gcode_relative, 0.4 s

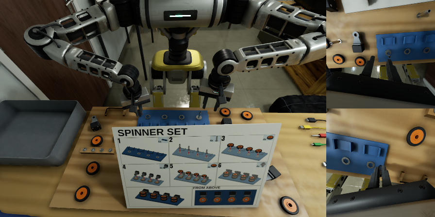R 310 -174 66, 0 0 -100, 40 -92 0, 8. L 311 129 115, 0 0 -100, -29 -96 0, 34. Base. Camera 701 -24 593, -62 -6 -78, -5 100 -4

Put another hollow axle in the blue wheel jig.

T1 G91 G1 X-4.7 Y27.0 Z5.4 A0.4 B0.0 C-15.2 S0.0
T2 G91 G1 X29.9 Y101.1 Z-19.0 A0.0 B0.1 C0.7 S34.2
